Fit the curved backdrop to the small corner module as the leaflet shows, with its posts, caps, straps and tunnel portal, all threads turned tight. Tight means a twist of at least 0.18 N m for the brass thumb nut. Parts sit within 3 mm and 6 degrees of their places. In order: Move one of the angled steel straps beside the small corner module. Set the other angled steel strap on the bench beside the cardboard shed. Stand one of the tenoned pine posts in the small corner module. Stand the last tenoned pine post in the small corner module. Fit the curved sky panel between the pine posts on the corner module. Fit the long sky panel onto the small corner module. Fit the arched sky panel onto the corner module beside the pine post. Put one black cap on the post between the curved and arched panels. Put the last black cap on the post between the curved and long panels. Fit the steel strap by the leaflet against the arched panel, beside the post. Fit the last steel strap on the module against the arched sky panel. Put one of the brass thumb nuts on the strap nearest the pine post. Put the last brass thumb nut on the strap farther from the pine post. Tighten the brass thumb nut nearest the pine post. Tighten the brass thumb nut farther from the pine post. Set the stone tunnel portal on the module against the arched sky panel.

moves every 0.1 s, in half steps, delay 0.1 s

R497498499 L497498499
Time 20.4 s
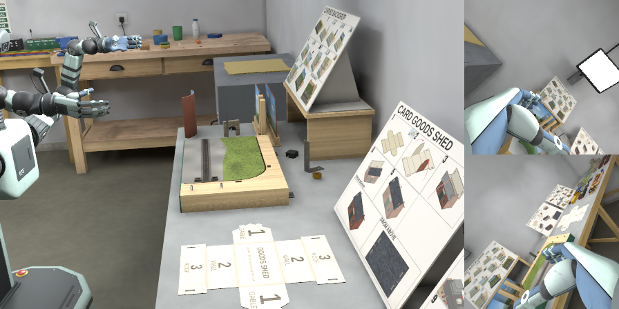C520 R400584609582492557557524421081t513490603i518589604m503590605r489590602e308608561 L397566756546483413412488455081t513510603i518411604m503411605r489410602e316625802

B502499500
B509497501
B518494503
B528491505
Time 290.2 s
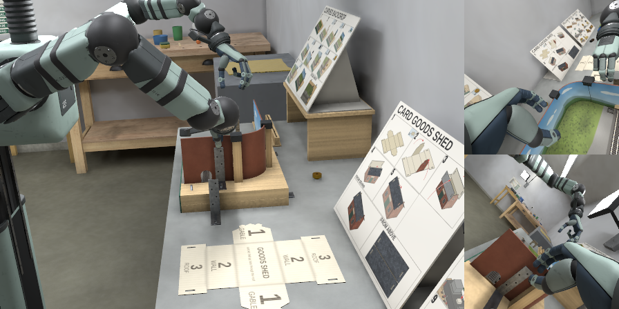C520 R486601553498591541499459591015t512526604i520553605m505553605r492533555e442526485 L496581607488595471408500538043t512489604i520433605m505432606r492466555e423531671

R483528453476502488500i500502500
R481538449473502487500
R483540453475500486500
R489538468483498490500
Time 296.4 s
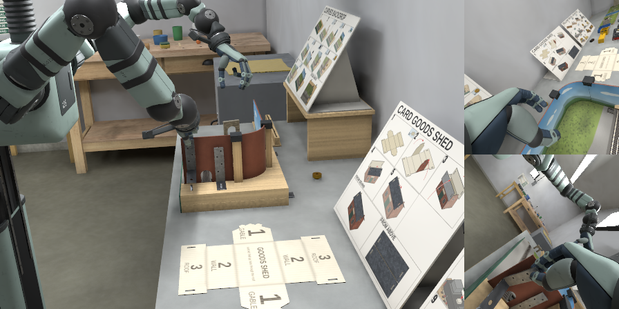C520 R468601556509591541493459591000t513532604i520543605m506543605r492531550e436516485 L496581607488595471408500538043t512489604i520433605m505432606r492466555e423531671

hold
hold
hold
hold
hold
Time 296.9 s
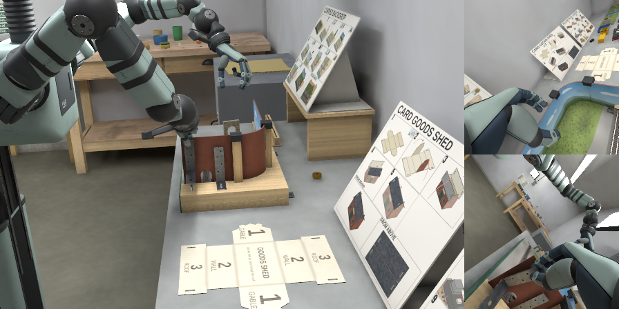C520 R467602556509591541493460591000t513532604i520543605m506543605r492531550e436516485 L495581607488595471408500538043t512489604i520433605m505432606r492466555e423531671

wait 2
R496502500497498499500
R494504502495498498500
R494504502494498496500
R494506502494498496500
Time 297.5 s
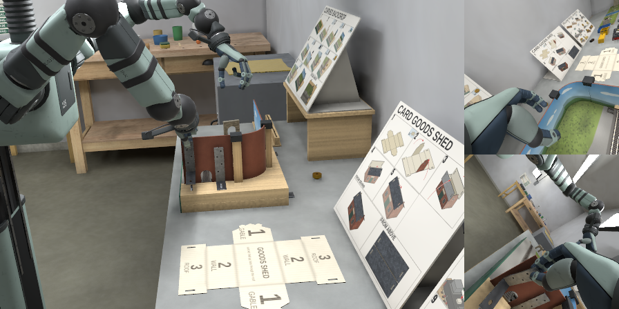C520 R467602556510592538491462592000t513532604i520543605m506543605r492531550e436515486 L495581607488595471408500538043t512489604i520433605m505432606r492466555e423531671

R496506502
R497506499498500501500
hold
hold
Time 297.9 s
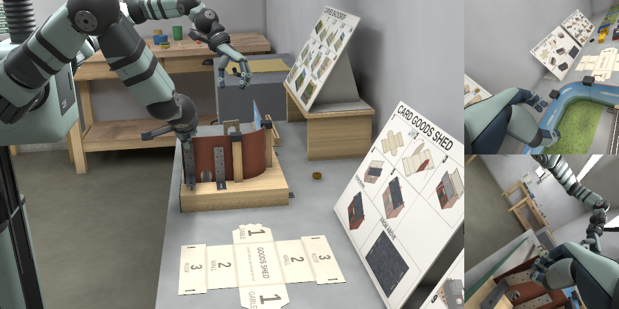C520 R467604556510593536491464593000t513532604i520543605m506543605r492531550e437515488 L495581607488595471408500538043t512489604i520433605m505432606r492466555e423531671

hold
hold
hold
R499498498
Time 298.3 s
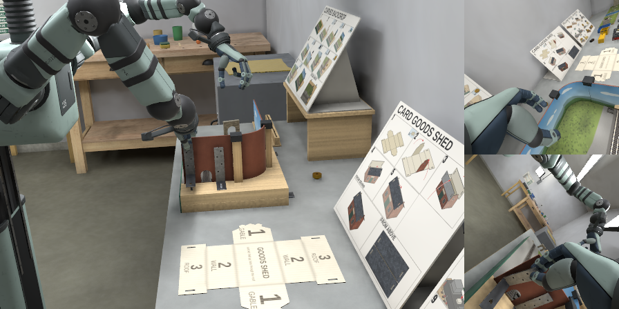C520 R467604556510593536491464593000t513532604i520543605m506543605r492531550e437515488 L495581607488595471408500538043t512489604i520433605m505432606r492466555e423531671

R501498497
hold
hold
hold
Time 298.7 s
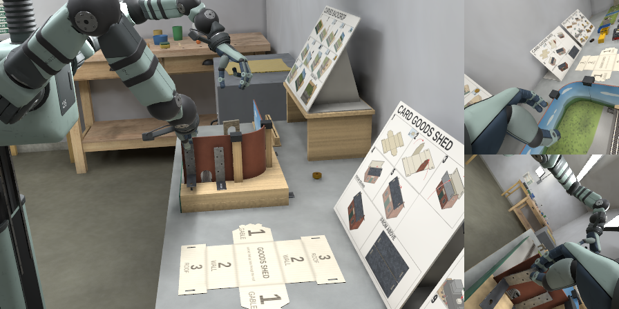C520 R467604556510593536491464593000t513532604i520543605m506543605r492531550e437515487 L495581607488595471408500538043t512489604i520433605m505432606r492466555e423531671

hold
hold
R497500497
hold
hold
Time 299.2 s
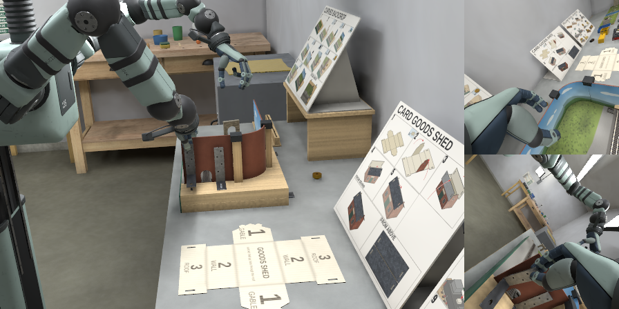C520 R467604556510593536491464593000t513532604i520543605m506543605r492531550e437515487 L495581607488595471408500538043t512489604i520433605m505432606r492466555e423531671

hold
hold
hold
hold
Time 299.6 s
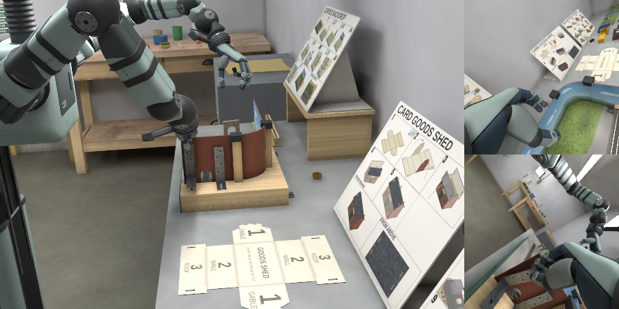C520 R467604556510593536491464593000t513532604i520543605m506543605r492531550e437515487 L495581607488595471408500538043t512489604i520433605m505432606r492466555e423531671

R497500499
hold
R497502499
hold
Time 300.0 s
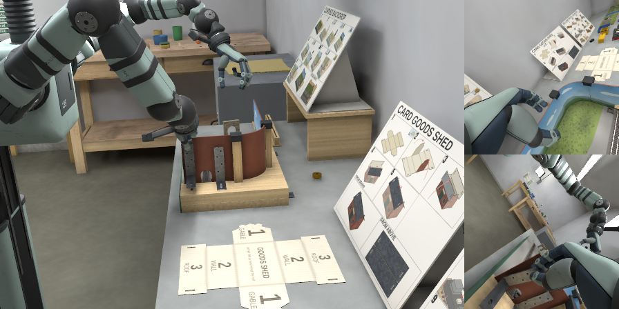C520 R467605556510593536491464593000t513532604i520543605m506543605r492531550e437516487 L495581607488595471408500538043t512489604i520433605m505432606r492466555e423531671

R498502501
hold
hold
hold
hold
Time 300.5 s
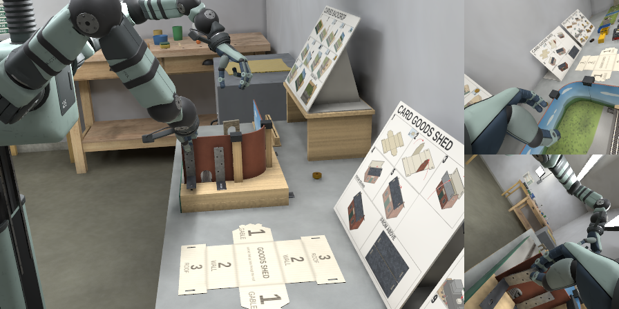C520 R467605556510593536491464593000t513532604i520543605m506543605r492531550e437516487 L495581607488595471408500538043t512489604i520433605m505432606r492466555e423531671

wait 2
R497502499
R497504499
R497504499
R497504499
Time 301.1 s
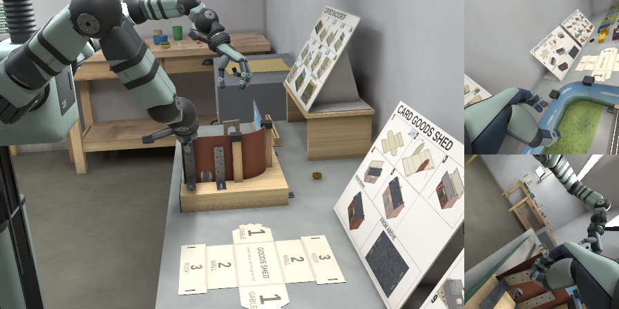C520 R467606556510593536491464593000t513532604i520543605m506543605r492531550e438517488 L495581607488595471408500538043t512489604i520433605m505432606r492466555e423531671

R497504499
R497504499
hold
hold
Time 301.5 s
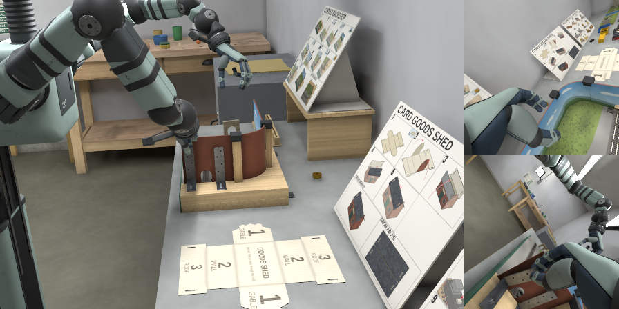C520 R467607556510593536491464593000t513532604i520543605m506543605r492531550e438517488 L495581607488595471408500538043t512489604i520433605m505432606r492466555e423531671

hold
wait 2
R499498498499494509500t500505498i499498499m500497498
R502496495498490520500t501500500i500499500m500499500
R504496494497490525500t500499500i500501500m500501500
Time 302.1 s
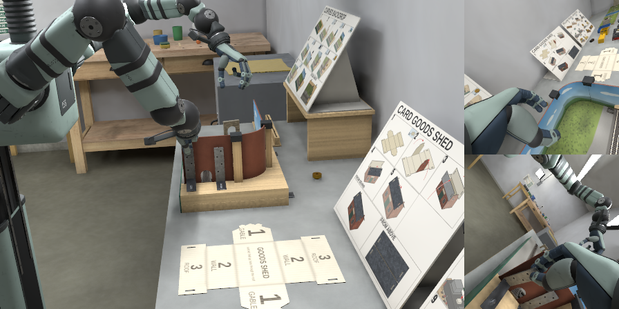C520 R467607555502593536490465593000t513531604i520543605m506543605r492531550e439519488 L495581607488595471408500538043t512489604i520433605m505432606r492466555e423531671

R502496495498490522500i500501500
R498488496499494513500t500500499i500502500m500502500
R497480497500498504500t500499500i500502500
R497474497t500495500i500505500m500505500
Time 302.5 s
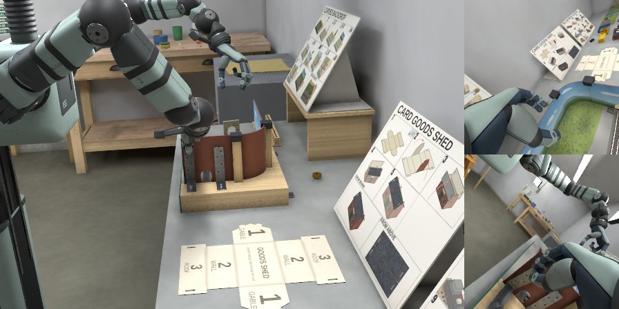C520 R467604555490593535490464593002t513530604i520545605m506545605r492531550e440520488 L496581607488595471408500538043t512489604i520433605m505432606r492466555e423531671

R497474497i500506500m500507500r500501503
R498484496t500497500m499506500r500501504
Rt499500500r500502505
Rt500501500
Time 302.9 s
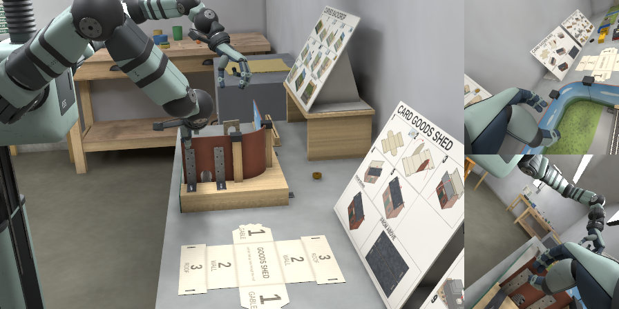C520 R467601554490593535489464593013t513526604i520551605m506551605r492532553e438518487 L495581607488595471408500538043t512489604i520433605m505432606r492466555e423531671

hold
hold
R496494500
R497472499
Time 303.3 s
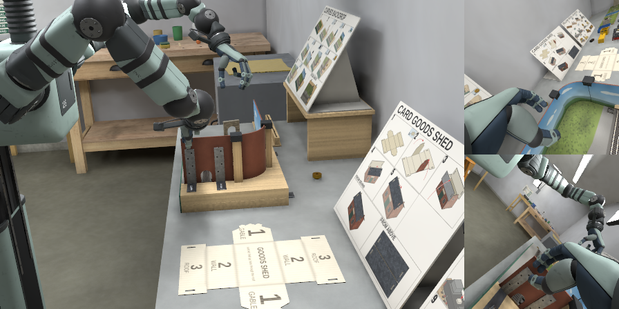C520 R467601554490593535489464593012t513527604i520551605m505552605r492534555e438517487 L495581607488595471408500538043t512489604i520433605m505432606r492466555e423531671

R497448499
R496442500
R496448500
R497470499
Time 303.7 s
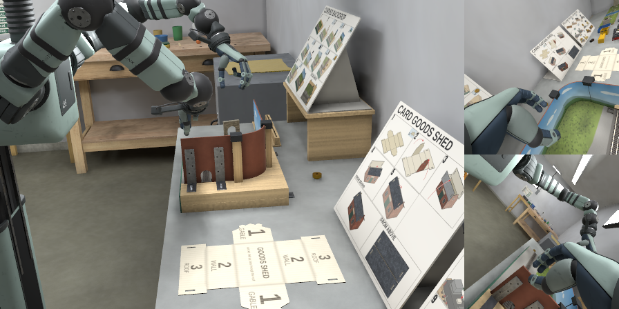C520 R467590554490593535489464593012t513527604i520551605m505552605r492534555e433512486 L495581607488595471408500538043t512489604i520433605m505432606r492466555e423531671

hold
R500498500
hold
hold
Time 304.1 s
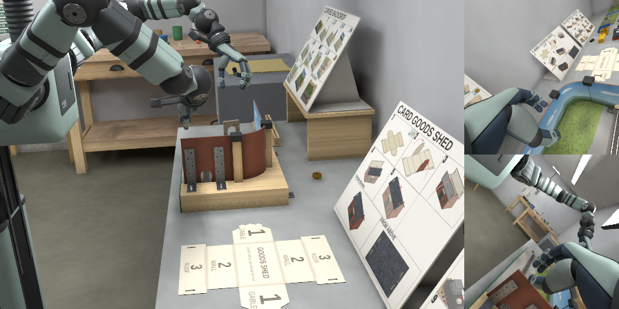C520 R467588554490593535489464593012t513527604i520551605m505552605r492534555e432511485 L496581607488595471408500538043t512489604i520433605m505432606r492466555e423531671

B497493500
B491480501
B485466502
B481455502
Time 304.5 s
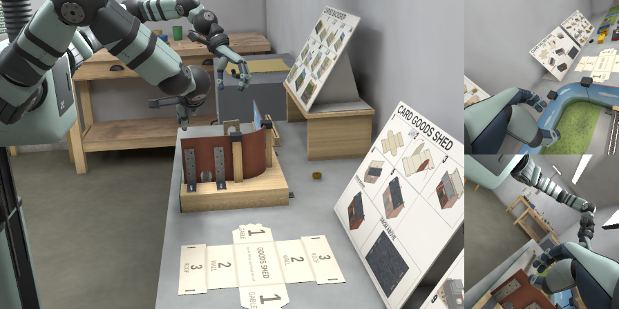C520 R464588548489593534489465593012t513527604i520551605m505552605r492534555e429511477 L493581602488595471407500538043t512489604i520433605m505432606r492466555e419531663

B478450501
B477448501
B479452502
B483461502
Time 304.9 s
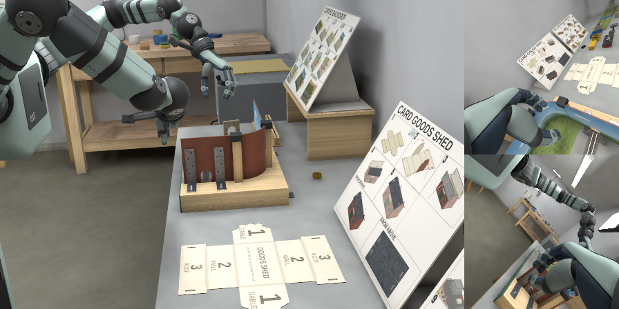C520 R455588523490593535489464592012t513527604i520551605m505552605r492534555e421511455 L483580576488595472407500537043t512489604i520433605m505432606r492466555e410531641

B488472501
B493484501
hold
hold
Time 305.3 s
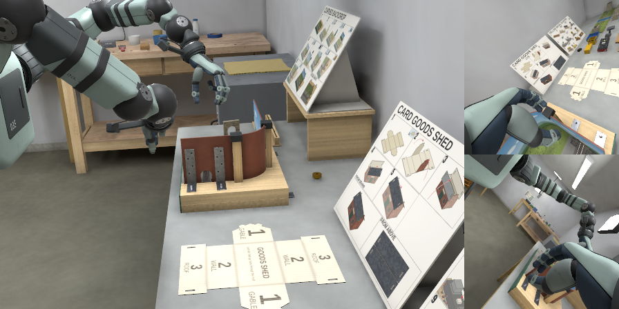C520 R452588515489593535488464593012t513527604i520551605m505552605r492534555e419511447 L480581569488595472407500537043t512489604i520433605m505432606r492466555e407531632

hold
hold
R495498493
hold
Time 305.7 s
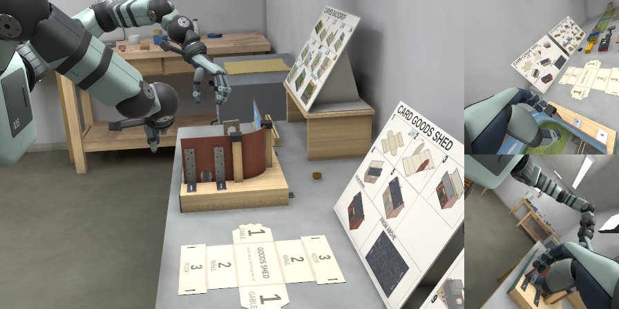C520 R452588517489593535488464593012t513527604i520551605m505552605r492534555e418511447 L480581570488595471407500537043t512489604i520433605m505432606r492466555e407531633

hold
hold
hold
hold
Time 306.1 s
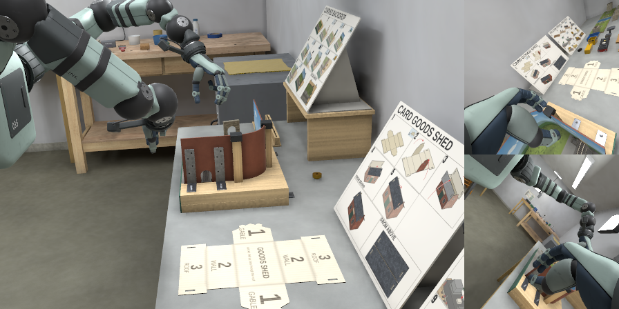C520 R452588516489593535488464593012t513527604i520551605m505552605r492534555e418511447 L480581570488595471407500537043t512489604i520433605m505432606r492466555e407531633

R508502492499506503500 L494510522506500498500t501497500i500501500m500502499
R522506485500514504500 L491522547508502494500t501493499i499503500m500504499r500500499
R534508477500520506500 L488532570512502493500t500498500i500501500m500501500r499500500
R540510475499524509500 L487540585516502491500r500500501
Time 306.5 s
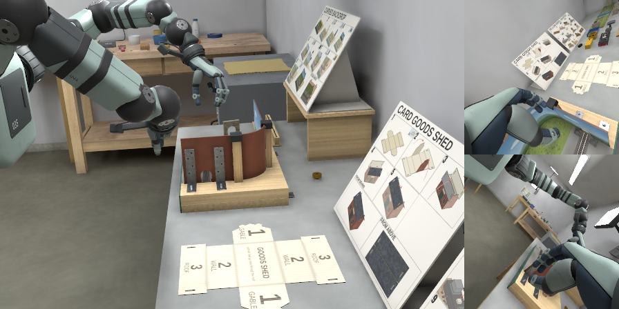C520 R457590513490593536498464593012t513527604i520551605m505552605r492534555e419513445 L479585579491597477407500538037t513485604i520435605m505435605r492466555e403533637

R543512474500524511500 L485544590518502491500r500500501
R547512472500526511500 L485546595517502489500
R547512472499526509500 L484544593517502489500t500501500
R545512473501526508500 L486544592518502491500
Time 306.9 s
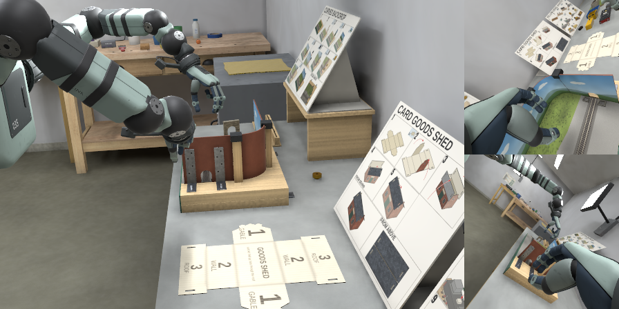C520 R468592508489592537519465592012t513527604i520551605m505552605r492534555e421518442 L476596600499599490408503540040t513486604i520435605m505434605r492466556e393538645

R544512471502526510500 L486544592520502490500e467534524
R546512470504526509500 L486546592520500490500
R544512471503526507500 L486546592518500491500
R541512473503524507500 L486544592517502489500
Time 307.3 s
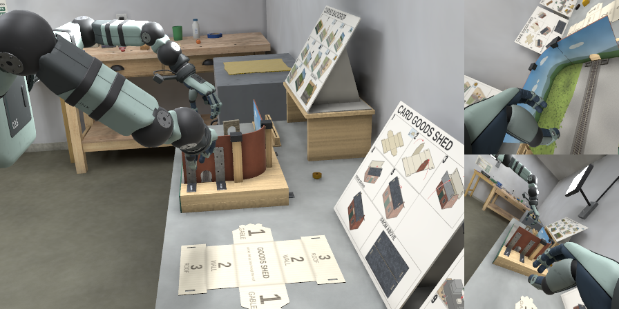C520 R479595501490590541540465585012t513527604i520551605m505552605r492534555e423523439 L473606622506600504409504541040t512487604i520435605m505434605r492466556e384545650

R530508479503520507500 L484544593517502489500
R522506485502514506500 L484546593517502489500
R511502491501508502500 L486546592517500489500
L486546592517500489500
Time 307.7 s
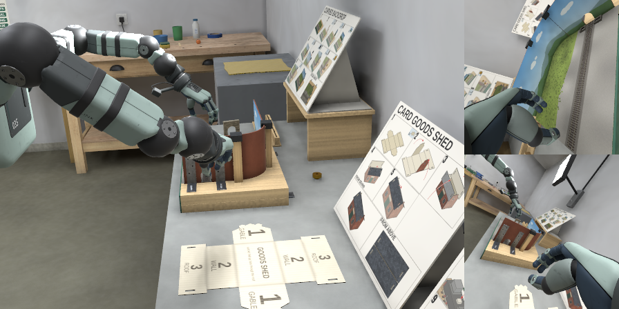C520 R484597498491589544550466579012t513527604i520551605m505552605r492534555e423526437 L471616643514598517410506543040t512487604i520435605m505434605r492466556e376551653

L485546595517502489500
L486544592517502489500
L486544588517500489500
R497498499 L488544581516500491500
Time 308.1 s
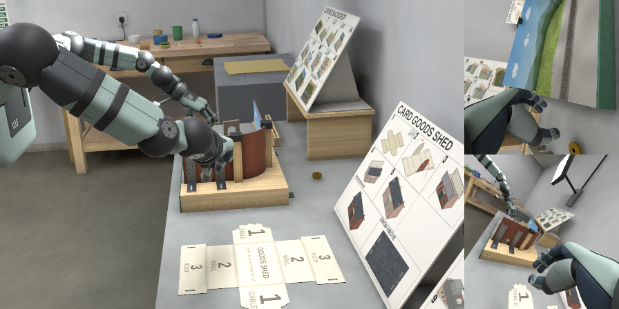C520 R484597498491589544551466579012t513527604i520551605m505552605r492534555e423526437 L468627664522593528411508545040t512487604i520435605m505434605r492466556e372555654

L489542558512500493500
L494536528507500495500
L495522509
hold
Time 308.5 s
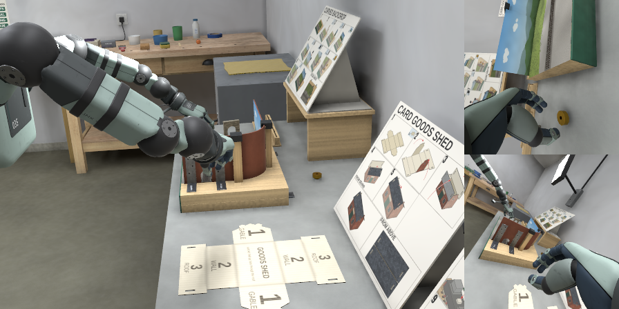C520 R484597498491589544550466579012t513527604i520551605m505552605r492534555e423526437 L467635673525591534411508545040t512487604i520435605m505434605r492466556e374557654

hold
hold
L499498498
hold
L499506498
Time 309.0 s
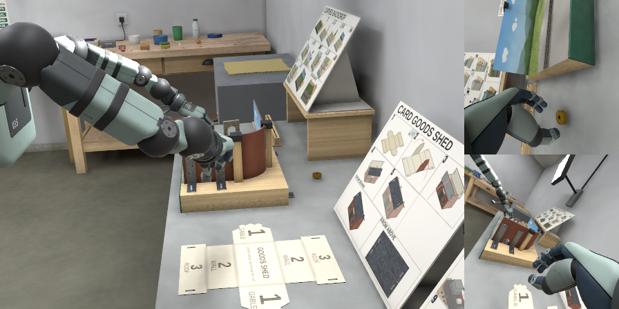C520 R484597498491589544550466579012t513527604i520551605m505552605r492534555e423526437 L467635673526591534411508545040t512487604i520435605m505434605r492466556e374557654

L499520498502500499500
L499530498
L499530498
L497520499
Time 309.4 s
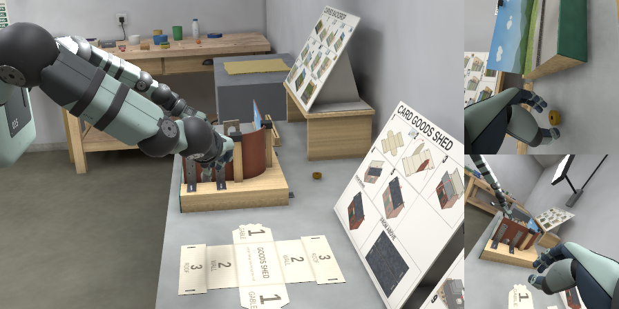C520 R484597498491589544550466579012t513527604i520551605m505552605r492534555e423526438 L467641673526590534411508545040t512487604i520435605m505434605r492466556e378558653

L497508499
hold
hold
hold
Lt500496500i500503500m500504500
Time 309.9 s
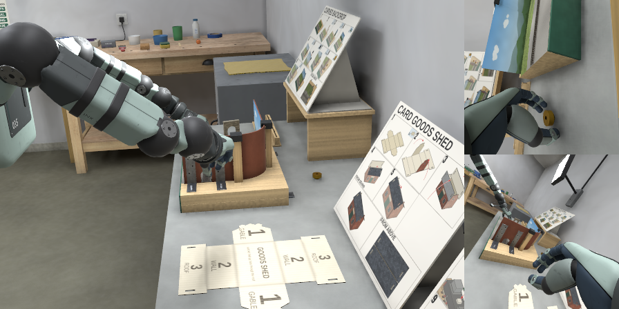C520 R484597498491589544550466579012t513527604i520551605m505552605r492534555e423526438 L467642673526590534411508545040t512487604i520435605m505434605r492466556e379559653

Lt500495500i500505500m500505500
Lm500505500
Lt501496500i500504500m500505500
Lt500496500i500504500m500505500
Lt500496500i500504500m500505500
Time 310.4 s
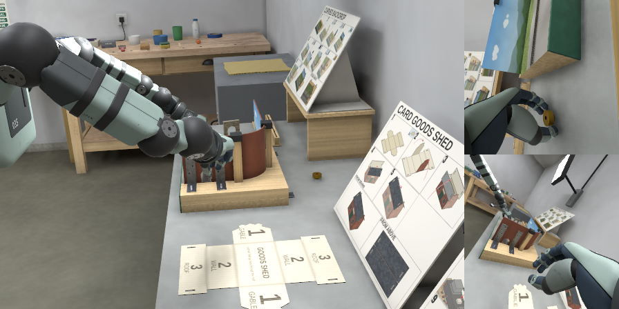C520 R484597498491589544550466579012t513527604i520551605m505552605r492534555e423526438 L467642673526590534411508545030t512482604i520440605m505440605r492466556e379559653

Lt500496500i500504500m500505500
Lt500496500i500504500m500505500
Lt500496500i500504500m500505500
Lt501500500i499500500m500501500
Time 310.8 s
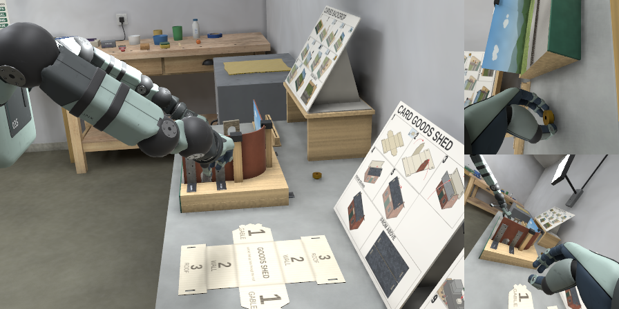C520 R484597498491589544550466579012t513527604i520551605m505552605r492534555e423526437 L467642673526590534411508545021t512479605i520444605m505446606r492466556e379559653

Lt501495499i499501500m500502499r500500499
Lt501490498i499502499m500503498r500500497
Lt501487497i500505499m500505498
Lt501489497m500505498
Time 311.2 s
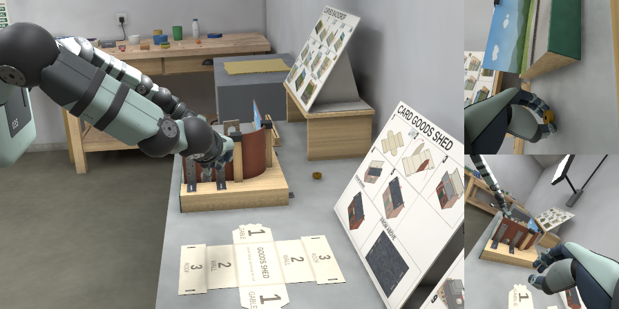C520 R484597498491589544550466579012t513527604i520551605m505552605r492534555e423526437 L467642673526590534411508545020t513477605i520444605m505446605r492466554e379559653

Lt500489497i499506499m500507498r500500498
Lr500500498
Lr500500498
Li499506498r500500498
